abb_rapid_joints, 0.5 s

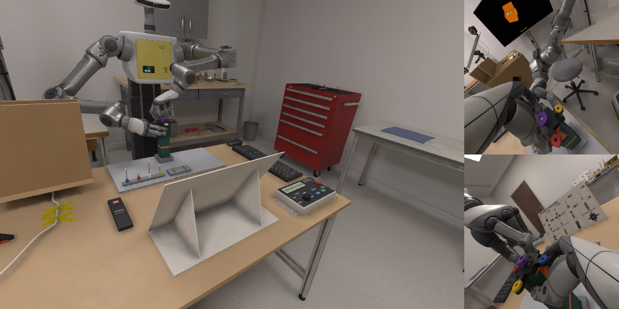R joints 10 48 -33 118 65 -19 58, 563 -137 180, 0 95 -31, 100 0 0, 39, tips 14 22 134, 26 77 135, 7 77 135, -11 47 60. L joints 87 28 -85 96 101 -43 -22, 563 -131 227, 0 2 -100, 18 98 2, 17, tips 16 -28 122, 18 -73 124, 7 -48 68, -12 -47 60. Torso joints 723. Base. Camera 1585 -525 557, -70 58 -42, 60 80 10
T_ROB_R: MoveAbsJ [9.6,48.2,-33.0,117.6,65.3,-19.1,58.0], vmax, fine, tool0;
T_ROB_R: g_MoveTo 39.0;
T_ROB_R: Set_thumb [13.9,22.1,133.7];
T_ROB_R: Set_index [25.5,77.1,135.2];
T_ROB_R: Set_middle [6.7,77.4,135.2];
T_ROB_R: Set_ring [-10.8,46.9,60.3];
T_ROB_L: MoveAbsJ [86.5,28.0,-85.3,96.5,101.3,-43.2,-21.7], vmax, fine, tool0;
T_ROB_L: g_MoveTo 16.6;
T_ROB_L: Set_thumb [16.0,-27.9,122.1];
T_ROB_L: Set_index [17.8,-73.5,123.8];
T_ROB_L: Set_middle [7.1,-48.1,68.0];
T_ROB_L: Set_ring [-11.6,-47.1,60.1];
Set_torso [723.4];
Set_base [0.0,0.0,0.0];

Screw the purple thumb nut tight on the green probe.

T_ROB_R: MoveAbsJ [9.6,48.4,-32.9,117.9,65.1,-19.2,58.5], vmax, fine, tool0;
T_ROB_R: g_MoveTo 24.1;
T_ROB_R: Set_thumb [14.9,53.0,124.8];
T_ROB_R: Set_index [23.8,61.2,131.1];
T_ROB_R: Set_middle [5.8,63.5,129.9];
T_ROB_R: Set_ring [-10.8,47.0,60.3];
T_ROB_L: MoveAbsJ [76.9,28.4,-83.7,111.3,44.8,-59.1,60.2], vmax, fine, tool0;
T_ROB_L: g_MoveTo 17.2;
T_ROB_L: Set_thumb [16.2,-27.4,122.1];
T_ROB_L: Set_index [16.8,-74.5,122.8];
T_ROB_L: Set_middle [7.1,-45.7,77.1];
T_ROB_L: Set_ring [-10.6,-44.1,67.1];
Set_torso [720.3];
Set_base [-0.1,0.1,0.0];
